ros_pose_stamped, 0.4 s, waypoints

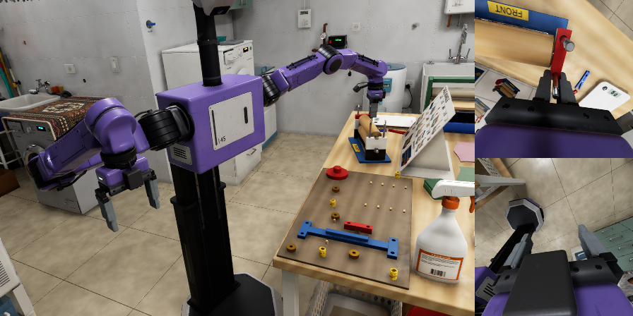R 259 -460 270, 0 0 -100, 0 -100 0, 94. L 267 811 136, 0 0 -100, -58 81 0, 17. Base. Camera 864 -729 661, -64 64 -42, 73 68 -9
right_pose: {position: {x: 0.2591, y: -0.4599, z: 0.2700}, orientation: {x: 1.000, y: 0.000, z: 0.000, w: 0.000}}
right_gripper: {position: 0.0940}
left_pose: {position: {x: 0.2673, y: 0.8113, z: 0.1358}, orientation: {x: -0.306, y: 0.952, z: 0.001, w: 0.002}}
left_gripper: {position: 0.0169}
base: {forward: 0.0000, left: 0.0000, turn_left: 0.000}

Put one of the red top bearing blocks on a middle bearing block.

right_pose: {position: {x: 0.2591, y: -0.4602, z: 0.2698}, orientation: {x: 1.000, y: 0.000, z: 0.000, w: 0.000}}
left_pose: {position: {x: 0.2677, y: 0.8114, z: 0.1394}, orientation: {x: -0.306, y: 0.952, z: 0.001, w: 0.002}}
left_gripper: {position: 0.0319}
